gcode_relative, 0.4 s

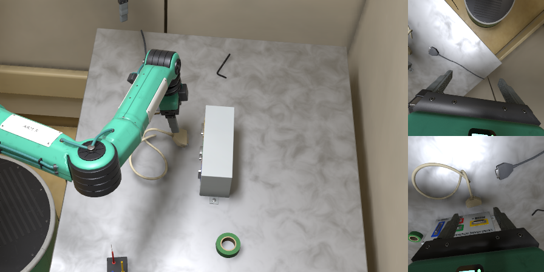R 588 -388 110, 15 -9 -98, 55 83 1, 82. L 581 -48 236, 0 0 -100, 0 100 0, 110. Camera 10 -1333 1583, 34 47 -82, 85 -52 5

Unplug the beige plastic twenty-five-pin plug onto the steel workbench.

T1 G91 G1 X-1.1 Y0.3 Z4.8
T2 G91 G1 X0.0 Y-0.1 Z0.0
